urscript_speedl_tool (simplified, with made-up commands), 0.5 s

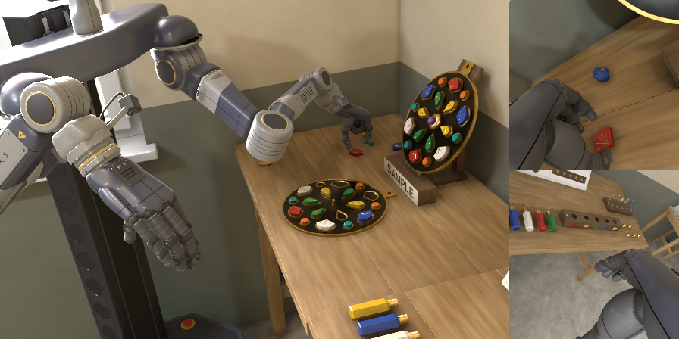R -186 438 633, 0 100 0, 85 0 -53, 96, tips 15 -12 123, 21 106 124, 4 106 125, -13 107 122, -28 104 102. L 212 708 1438, 0 100 -1, -90 0 -43, 26, tips 15 -18 124, 15 -75 125, 6 -43 75, -10 -40 66, -21 -39 59. Base. Camera 752, -6 47 88, 99 12 0

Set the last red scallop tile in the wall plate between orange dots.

right: speedl(in_tool([0.000, 0.000, 0.000, 0.00, 0.00, 0.00]), a=5)
right: rq_move(0)
right: set_thumb([0.000, 0.000, 0.000])
right: set_index([0.000, 0.000, 0.000])
right: set_middle([0.000, 0.000, 0.000])
right: set_ring([0.000, 0.000, 0.000])
right: set_little([0.000, 0.000, 0.000])
left: speedl(in_tool([-0.011, -0.008, 0.006, 0.00, 0.00, -0.06]), a=5)
left: rq_move(188)
left: set_thumb([0.000, 0.000, 0.000])
left: set_index([0.000, 0.000, 0.000])
left: set_middle([0.000, 0.000, 0.000])
left: set_ring([0.000, 0.000, 0.000])
left: set_little([0.000, 0.000, 0.000])
set_base([0.000, 0.000, 0.000])
